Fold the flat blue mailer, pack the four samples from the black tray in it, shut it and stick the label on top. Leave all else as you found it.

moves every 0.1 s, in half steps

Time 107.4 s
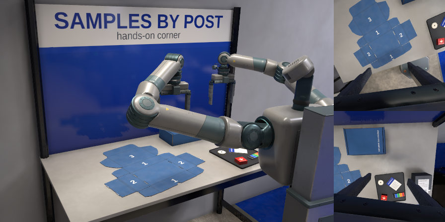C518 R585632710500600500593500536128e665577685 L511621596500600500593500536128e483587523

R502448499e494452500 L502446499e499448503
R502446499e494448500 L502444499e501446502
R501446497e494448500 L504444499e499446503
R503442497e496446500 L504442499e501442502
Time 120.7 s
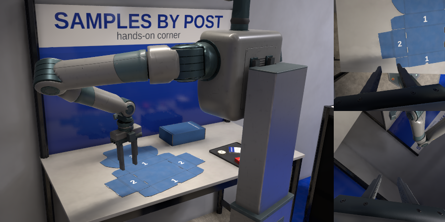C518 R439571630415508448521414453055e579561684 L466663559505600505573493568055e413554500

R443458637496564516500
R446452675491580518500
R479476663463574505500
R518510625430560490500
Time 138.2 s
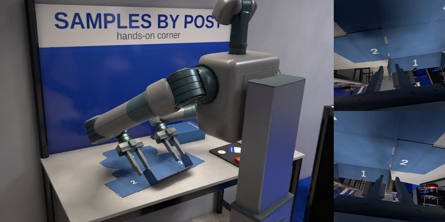C518 R525684628555560442573500568041e570620664 L481684587555560442573500569041e438614546

R472456558516502517503e493412553 L446456530518498514503e459424505
R475478568524504526500e513410557 L433478528527496521500
R479498575530504534500e531426553 L426498524535496528500
R481510578531504536500 L423510522539496529500
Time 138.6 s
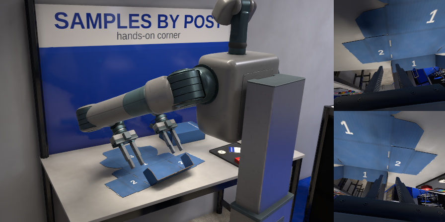C518 R521679639546572448574502567044e572606674 L471679592549572451572499570044e430603544

R482514581532504537500 L420516523540496530500
R482516581534504538500 L419516525540496530500
R481520578534504538500 L423520525540496530500
R479528570534502538500 L432526525540498530500
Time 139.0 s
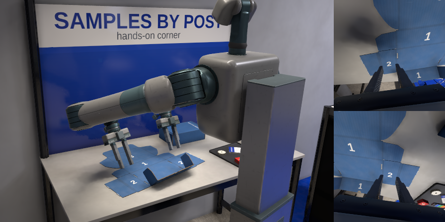C518 R517682652527589462575505566044e582601679 L458682596536589470571495570044e424598535

R475536559534502538500 L443534526540498532500
R474544550534502538500 L452544527540498532500
R474548541532502537500 L461550527540498532500
R478552534530502534500 L469552524537500529500
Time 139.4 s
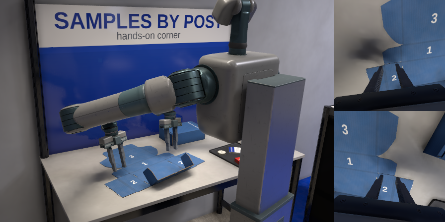C518 R513689661507598480574508567044e591601681 L449689601519598492571492570044e422599526

R482550522526500527500 L478548520530500525500e502518471
R490544511519500519500 L491542513520500517500e504516484
R491530500511500513500 L500532509512500511500
R493518492506500506500 L509518509
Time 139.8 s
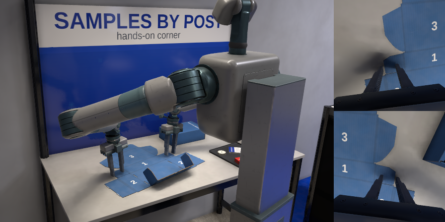C518 R511696664495600492573510568044e595605680 L446696604508600505572491568044e422601522

R490506488 L511506508
R492498489502500501500 L511498506
R493492492 L507492504
R493484492e494490503 L507482504
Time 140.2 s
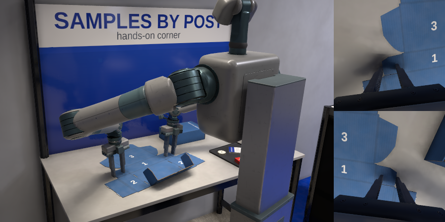C518 R510698663494600494573509568045e595606679 L447698605506600506572491568045e422602522

R493472492 L509472505
R492464489498500504500 L511464506
R490458485495500504500 L515458510504500497500
R485454481 L518454514505500496500
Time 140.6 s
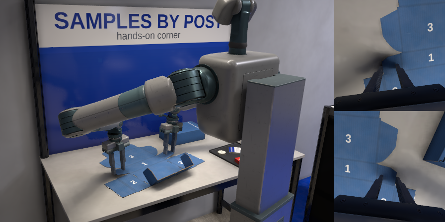C518 R509693663493600494573509568045e595603681 L447693605506600506572492568045e422600522

R480450478492500507500 L524450519509500491500
R476450474486500513500 L528452524515500485500
R470454471480500521500 L532456526520500479500
R468458467473500529500 L534458529526500473500
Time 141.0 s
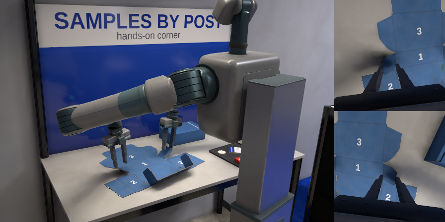C518 R506685660488599489572516567045e596601682 L450685608511599511572484568045e420598520

R465462463469500533500 L540462532531502467500
R461468462467500537500 L542468536532502465500
R460476461467500537500 L544476537533502463500
R458486460468500535500 L544486537532500465500e507530465
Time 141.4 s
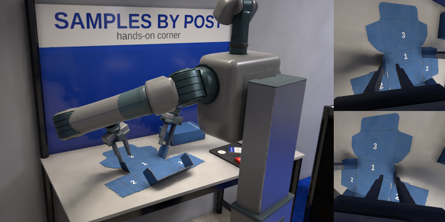C518 R501678655471592473567539563044e604602682 L456678613528592527567461563044e420599513

R458496460469500529500e514532487 L543496539527500467500
R458510460473500513500 L543510539512498473500
R457524461479500498500 L541526538498498478500
R459540462483500484500 L539542537483500484500
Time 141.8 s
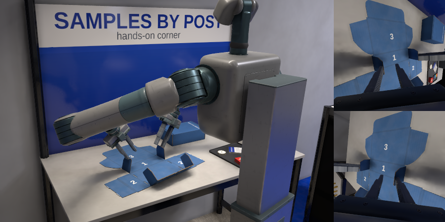C518 R494679649462583460563555555044e603607680 L462678619542584535560445559044e422604513

R460540468488500480500 L538546536477500488500
R468544470490500477500 L532544530475502491500
R477548474490498477500 L527548521475502491500
R483550480491498475500 L521550516475502491500
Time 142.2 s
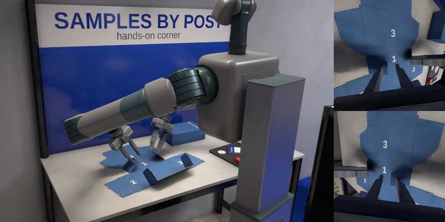C518 R488686644473584453569551552044e589611676 L468686625548585523556450566044e426608527

R487544486490498477500 L514546512477502492500
R491532491492498477500 L507532508479502493500
R499512497493496478496 L502510501478502495496
R508486506500494475500 L492486494474506502500
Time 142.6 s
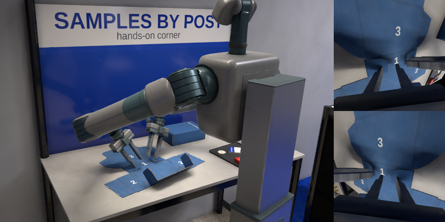C518 R486692643485585449575543550043e578612672 L469692626552585511555457571040e431610537

R517472516503490468496 L482470486468510506496
R526464532507486461496 L466464475461514509500
R535470541507484456496 L456468468457516509496
R539484546508480455496 L453484464456518511500
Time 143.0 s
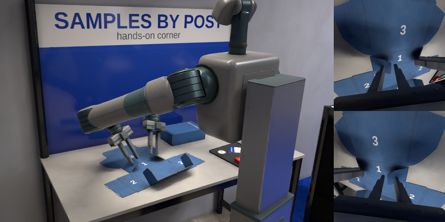C518 R489688646503586450578530555035e567606671 L466688624550587494560471574032e433604548

R541498547508480455496 L450498462456520511496
R544512550508478455496 L449512460456522511500
R540514544505480460496 L452514463460520508496
R530510529502486474496 L469510472472514506500
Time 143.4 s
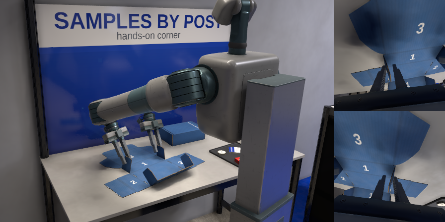C518 R496689655533583455575505566027e551603664 L456689618542583464570495571024e441602563

R516502513502492488496
hold
hold
hold
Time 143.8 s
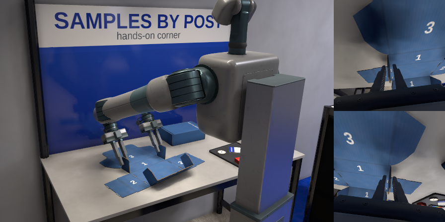C518 R498689657539581457573500568023e547603661 L454689616540581458573500569024e445602567

L501498498502500501497
hold
R504498497500500500496 L501498498500500500496
R504498497
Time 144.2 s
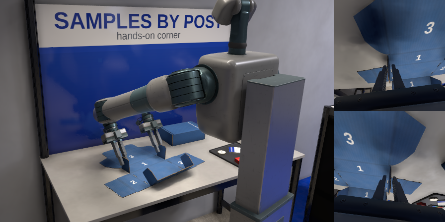C518 R498689657540581457573500568019e547603661 L454690616540582458573500569018e444602566

R504498497500500500496 L504498497500500500496
hold
R502498496500500500496 L502498496500500500496
hold
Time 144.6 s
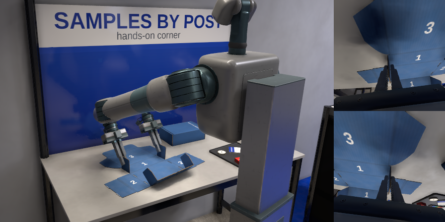C518 R498689657540581457573500568011e547603661 L454690616540581458573500569010e445602567

R502498496500500500497 L502498496500500500497
hold
R504498497502500501497 L504498497500500500497
hold
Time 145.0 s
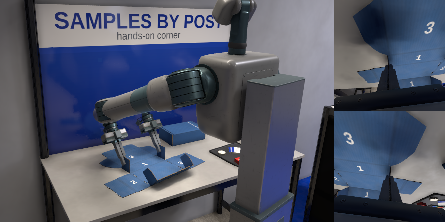C518 R498689657540581457573500568002e547603661 L454690616540581458573500569002e445602567

R503496499504500502500 L502496496503500504500
R503492499511500508500e525486525 L502492496509500509500e475484480
R503490499518500517500e554478547 L503490495517500518500
R507486495525502525505 L506486492525500525505
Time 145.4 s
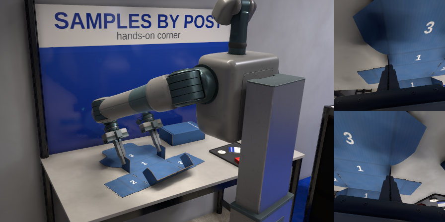C518 R498689657537585461573500569002e551602665 L454689616536585461573500568002e441600563

R512484490530502529500 L508484489530500529500
R515484490533502531500 L512484486533500531500
R516484486535502532500 L513484484535500532500
R516484486537500533500 L514486482537500533500
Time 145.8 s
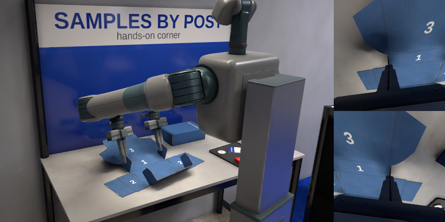C518 R499687656523594475573500568002e567598675 L455687615523594475573501568002e429595549

R517486484537500533500 L517486482536500535500
R517486484539500534500 L517488482536500535500
R517488484536500535500 L517490482536500535500
R517492484538500536500 L517492482538500536500e482496457
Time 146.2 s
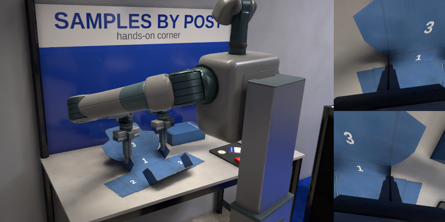C518 R502685653505600495573500569002e578596680 L458685612504600495573500568002e424593539

R518494483536500535500 L516494479538500536500
R518496483539502534500 L517496480538500536500
R519498481537502533500 L517498480536500535500
R518500483537502533500e529536493 L517500482538500536500
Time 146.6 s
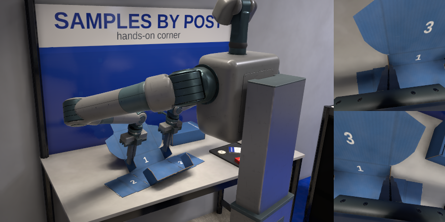C518 R505684650483597519573500568002e586599681 L461684609483597518573500568002e422595532

R518502483536500535500e527542487 L515502481538500536500
R518502483538500536500 L517502482538500536500
R518504483539500534500 L517504482538498536500
R518506483539502534500 L517506482538498536500e529570488
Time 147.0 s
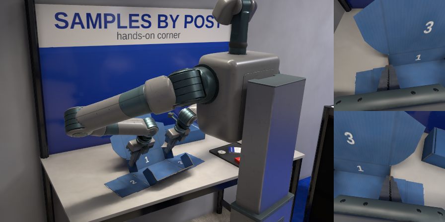C518 R507685647464585538573500569002e590606678 L463685606465586538573500568002e425603528

R517508484537502533500 L516508483538498536500e533572493
R517510484536500535500 L514508482538500536500e537572490
R516508486535500532500 L513508484534500534500e538568493
R513506489525500522500 L509506487525500525500
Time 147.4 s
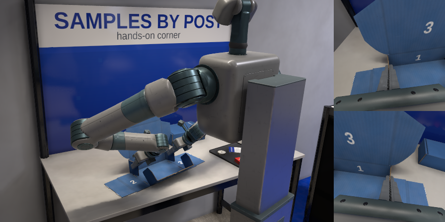C518 R509686645451570552573500569002e594618673 L466686604452570552573500568002e430615526

R507502495514502512500
hold
hold
hold
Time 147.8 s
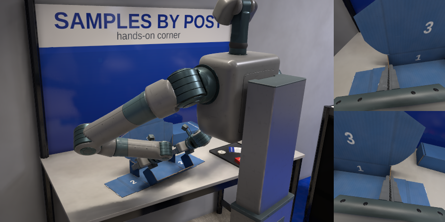C518 R510687644446561557573500569002e594621671 L467687603447562558573500568002e432618526

R502500501500500500523
hold
hold
hold
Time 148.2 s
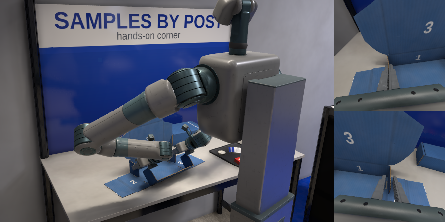C518 R510687644446561557573500569025e594621671 L466687602446562557573500568002e432618526

R499498497500502500521
R504484493
R509462487502500501505e494490506
R517440482503496499500e493480512
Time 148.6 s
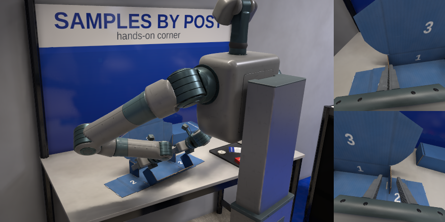C518 R511685643446561558573500568051e594621671 L466687602446562557573500568002e432618526

R523428478504492493506e491470518
R525434475504484484500e491462522
R525452475502476474506e487452525
R525470475502470467500
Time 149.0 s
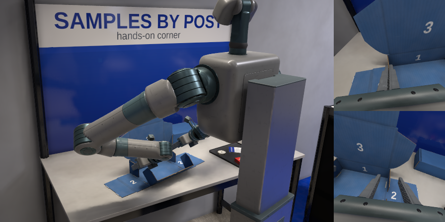C518 R514674639446564555567494574063e593615674 L466687603446562557573500568002e432618526

R524480476500468462505
R524482476500468462500
R524480476500468462504
R526480477500468462500
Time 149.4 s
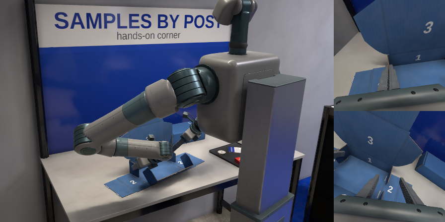C518 R518671636452575545550481585072e590606678 L466687603446562557573500568002e432618526

R526480477500468462500e466434521
R526480477500468462500
R526480477500468462500
R523484478499464463500
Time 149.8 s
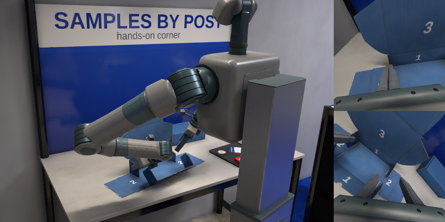C518 R522668632462584537528472592072e584596681 L466687603446562557573500568002e432618526

R519490481499462468500
R517494482497458471500
R514498482498458474500
R514500482497456476500e490444511
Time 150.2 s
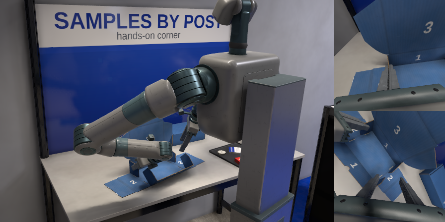C518 R525667629470591529501470595072e582587684 L466687603446562557573500568002e432618526

R512502481497456476500
R511500483496454478500
R513500484496456478500
R513500484498456478500
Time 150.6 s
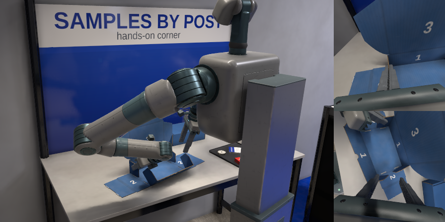C518 R527668627476595520473474593072e580579685 L466687603446562557573500568002e432618526

R515500485498456478500
R514500482498454478500
R514500482496454478500
R512506486498458478500
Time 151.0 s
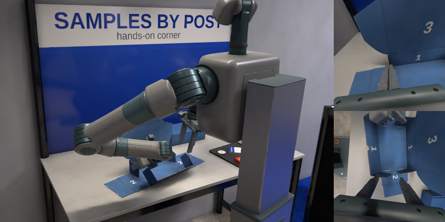C518 R529668624483598513447480582072e577572685 L466687603446562557573500568002e432618526

R512518490499466481500e473476495
R509526491498478487500e480494494
R506532494499488493500
R499534502
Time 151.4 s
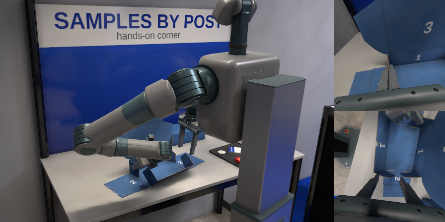C518 R530672623490599510433486573072e573570684 L466687603446562557573500568002e432618526

R490536511
R483528520
R478514525
R473502529
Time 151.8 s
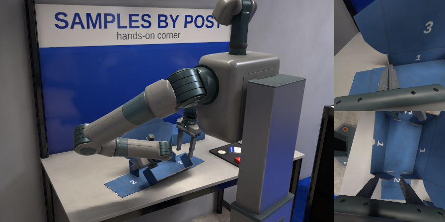C518 R529677625491599510432486572072e573573684 L466687603446562557573500568002e432618526

R472500532
R472504532
R472508532
R473512529498500499500
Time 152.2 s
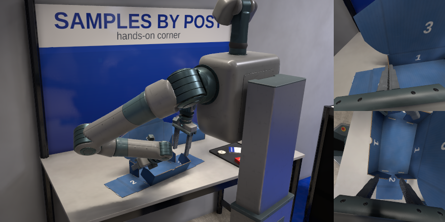C518 R524677630491599510432487572072e574571684 L466687602446562557573500568002e432618526

R474516527493500496500e496494498
R479518523490500493500e494490499
R483520518488500489500
R487518511489500490500
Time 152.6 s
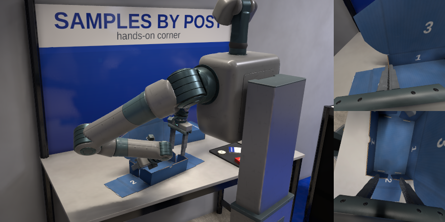C518 R519679635495600505432493573072e573569684 L466687602446562557573500568002e432618526

R488516501
R489518492
R489524487
R493526487
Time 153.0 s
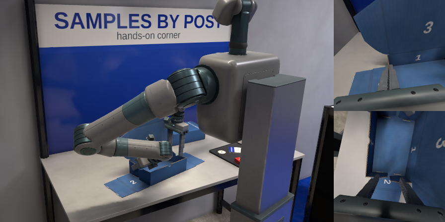C518 R517681635499600501432498573072e570569683 L466687603446562557573500568002e432618526

hold
hold
hold
L502496501500500500523
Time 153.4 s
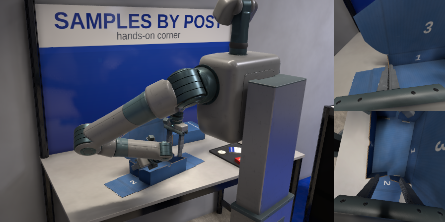C518 R516681634498600502432497573071e569570683 L466687602446561558573500568002e432618526

hold
hold
hold
hold
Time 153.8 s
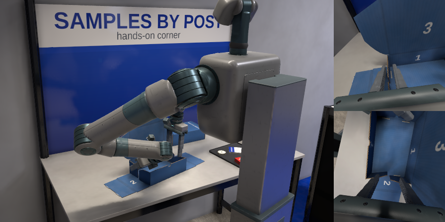C518 R516681634498600502432497573071e569570683 L466687602446561558573500568025e432618526

L501488498
L505470496501500503497
L502450488500500500500e487478500
L500436479496500495500e477464492
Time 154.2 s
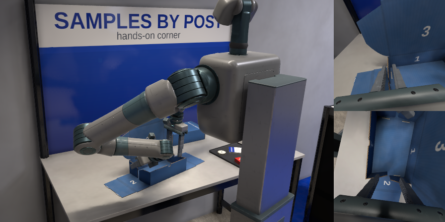C518 R516681634498600502432497573071e569570683 L467683602446561558573500568022e431618526

R506524497 L487444464486500488500e463446476
L476464451477500479494e454432455
L466484441471500473500
L461494437467500469494
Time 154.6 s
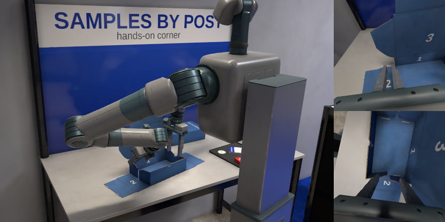C518 R516681634498600502432497573071e569570683 L464676595452571551573500568016e424608520

L462500435465500468500
L461506432465500468497
L459518433465500468500e467420430
L456532434466498466495
